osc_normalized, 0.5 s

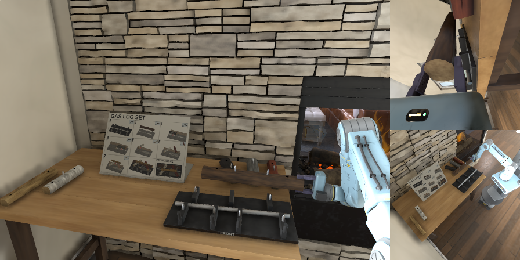R 350 -452 45, 94 33 2, 2 1 -100, 47. Base. Camera 189 520 615, 52 -78 -33, -84 -55 -2

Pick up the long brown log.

[0.227, 0.143, 0.118, -0.010, 0.042, -0.021, -0.02, 0.000, 0.000, 0.000]
